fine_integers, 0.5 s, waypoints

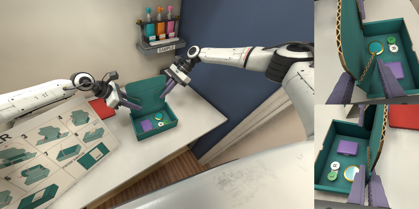R 543 -174 143, -7 64 -76, 99 12 1, 7. L 523 -32 136, 8 -64 -77, -99 -12 0, 44. Base. Head -17 49. Camera 144 -23 552, 63 -20 -75, -30 -95 0
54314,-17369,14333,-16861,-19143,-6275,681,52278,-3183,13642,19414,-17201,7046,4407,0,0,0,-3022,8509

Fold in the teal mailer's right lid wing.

54231,-17326,13772,-16929,-19136,-6194,318,50276,2570,15372,20932,-18555,4869,6434,-1,1,0,-3009,8508
